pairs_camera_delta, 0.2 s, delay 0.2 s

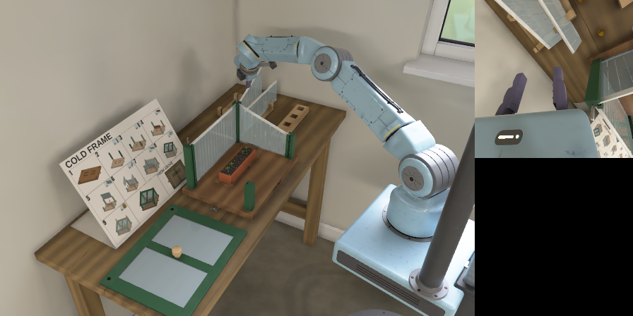R 38 -279 1694, -5 47 88, 50 78 -39, 46. Base. Camera 1018, -1 -80 -60

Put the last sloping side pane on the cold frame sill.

position x=-3 y=-13 z=+56 rotation rx=+10.5 ry=-20.2 rz=-13.9 | base forward=+0 left=+0 turn_left=+0.0
